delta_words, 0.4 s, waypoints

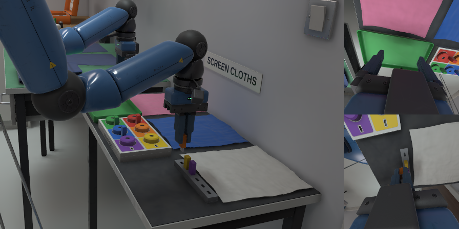R 52 370 866, 0 100 0, 92 0 39, 11. L -147 342 1332, 0 100 0, 38 0 -93, 94. Base. Camera 472, 2 34 94, 100 -7 0

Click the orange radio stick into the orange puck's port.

R left 76 down 1 away 137 tipaway 0 close 11 L right 0 B500500500
